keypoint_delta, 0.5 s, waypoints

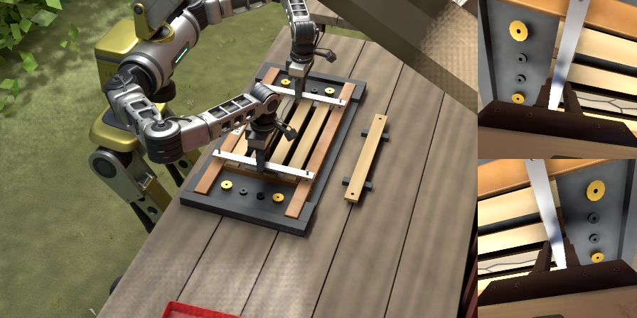R 49 1220 1372, 0 100 0, -36 0 -93, 23. L 170 1219 1690, 0 100 0, -36 0 -93, 23. Base. Camera 2130, -1 66 75, 100 1 0

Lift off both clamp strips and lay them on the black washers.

R494465483491499478508499521 L507464518508500520491500477 B500500500
